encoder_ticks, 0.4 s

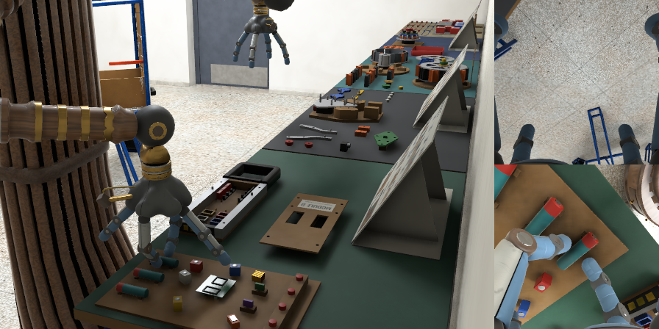R joints 88 64 -118 120 53 -81 -47, 460 -392 25, 0 0 -100, 4 100 0, 27, tips 0 -23 179, 146 0 158, 0 23 179, -146 0 158. L joints 30 76 89 92 -76 -91 -32, 249 867 216, 0 0 -100, 0 -100 0, 195, tips 0 110 179, 110 0 179, 0 -110 179, -110 0 179. Torso joints 457. Base. Camera 1000 -1324 619, -33 88 -35, 94 35 -1
3050,2775,705,3410,2651,1122,1517,27,0,-23,179,146,0,158,0,23,179,-146,0,158,2394,2910,3061,3098,1186,1007,1679,195,0,110,179,110,0,179,0,-110,179,-110,0,179,457,0,0,2048

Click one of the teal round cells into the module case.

3050,2772,701,3404,2645,1127,1515,0,0,-15,179,146,0,158,0,15,179,-146,0,157,2394,2910,3061,3098,1186,1007,1679,195,0,110,179,110,0,179,0,-110,179,-110,0,179,457,0,0,2048
